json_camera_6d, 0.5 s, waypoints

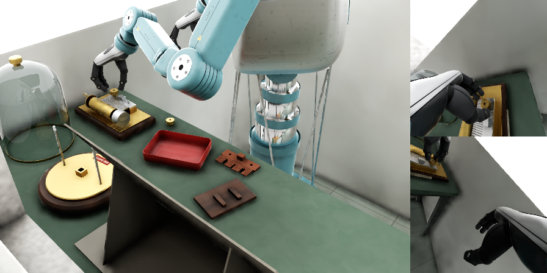R -60 -299 1345, 1 82 57, -98 -12 19, 55, tips 15 12 124, 21 82 126, 4 82 125. L -267 -147 1151, 1 82 57, 100 4 -8, 31, tips 15 -24 124, 24 -70 125, 6 -70 126. Base. Camera 617, -1 -82 -57
{"right": {"position": [-0.060, -0.299, 1.345], "rotation": [-0.222, 0.560, -0.798, -0.975, -0.116, 0.189], "gripper": 0.055, "thumb": [0.015, 0.012, 0.124], "index": [0.021, 0.082, 0.126], "middle": [0.004, 0.082, 0.125]}, "left": {"position": [-0.267, -0.147, 1.151], "rotation": [0.085, -0.572, 0.816, 0.996, 0.036, -0.078], "gripper": 0.031, "thumb": [0.015, -0.024, 0.124], "index": [0.024, -0.070, 0.125], "middle": [0.006, -0.070, 0.126]}, "base": [0.000, 0.000, 0.000]}

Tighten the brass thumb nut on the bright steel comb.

{"right": {"position": [-0.060, -0.299, 1.345], "rotation": [-0.222, 0.560, -0.798, -0.975, -0.117, 0.189], "gripper": 0.055, "thumb": [0.015, 0.011, 0.124], "index": [0.021, 0.083, 0.126], "middle": [0.004, 0.082, 0.125]}, "left": {"position": [-0.266, -0.141, 1.154], "rotation": [-0.768, -0.360, 0.529, 0.640, -0.445, 0.626], "gripper": 0.031, "thumb": [0.015, -0.023, 0.124], "index": [0.024, -0.070, 0.125], "middle": [0.006, -0.070, 0.126]}, "base": [0.000, 0.000, 0.000]}
